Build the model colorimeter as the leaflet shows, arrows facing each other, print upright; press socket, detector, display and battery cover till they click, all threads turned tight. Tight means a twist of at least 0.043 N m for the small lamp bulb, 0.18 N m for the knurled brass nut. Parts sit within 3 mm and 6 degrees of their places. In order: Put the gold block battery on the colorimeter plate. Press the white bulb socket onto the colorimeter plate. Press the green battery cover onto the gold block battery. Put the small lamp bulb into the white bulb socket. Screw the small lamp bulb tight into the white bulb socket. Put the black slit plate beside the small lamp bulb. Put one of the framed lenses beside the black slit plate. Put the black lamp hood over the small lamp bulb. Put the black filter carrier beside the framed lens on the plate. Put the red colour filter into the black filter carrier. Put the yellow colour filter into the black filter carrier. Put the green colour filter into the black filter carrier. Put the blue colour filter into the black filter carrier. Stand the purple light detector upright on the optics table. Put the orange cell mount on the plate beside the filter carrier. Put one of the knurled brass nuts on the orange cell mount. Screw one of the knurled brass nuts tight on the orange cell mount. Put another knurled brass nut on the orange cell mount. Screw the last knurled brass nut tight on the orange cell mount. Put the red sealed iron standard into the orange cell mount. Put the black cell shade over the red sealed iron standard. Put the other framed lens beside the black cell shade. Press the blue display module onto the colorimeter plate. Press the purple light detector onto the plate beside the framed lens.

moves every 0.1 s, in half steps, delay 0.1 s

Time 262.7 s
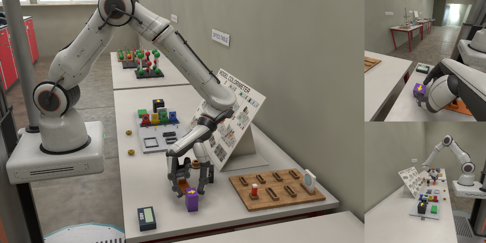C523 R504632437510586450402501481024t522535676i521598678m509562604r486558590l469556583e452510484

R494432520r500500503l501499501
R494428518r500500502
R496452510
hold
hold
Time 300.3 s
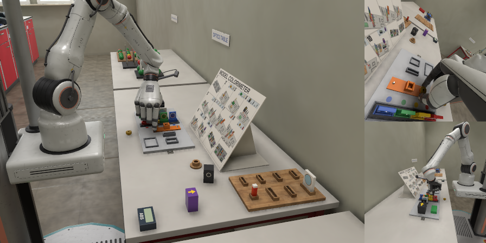C523 R468638559500600500495500400011t520543677i522587679m509563599r486559589l469558580e423504529

Rt496498500i504503500
Rt489501500i511499500
Rt484506500i514494500
Rt486509499i513492499
Rt494509499i506492499
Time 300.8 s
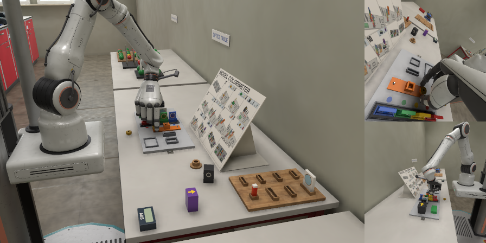C523 R468638559500600500495500400012t509543677i534587679m509563600r486559589l469558580e423504529

Rt502509500i499492499
Rt507509499i495491498
Rt508506500i495493499
Rt508505500i496495499
Rt508504500i496495498
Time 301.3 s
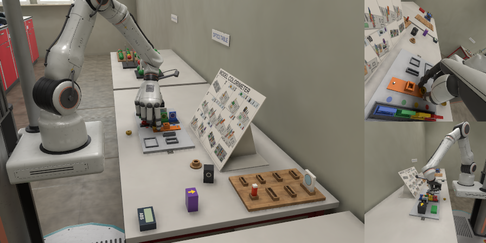C523 R468638559500600500495500400000t505552677i537579679m509563600r486559589l469558580e423504529

Rt509504499i495496497
Rt511504498i494496497
Rt512504498i493496497
Rt513505498i493494498
Rt512507498i494493498
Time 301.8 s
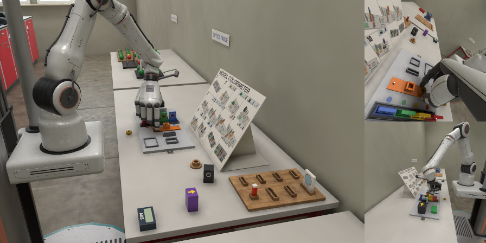C523 R468638559500600500495500400007t512546677i529584679m509563600r486559589l469558580e423505529

Rt510508498i496492498
Rt505500500i497500500
Rt503498500i499503500
Rt501496500i499505500
Rt498497499i502503499
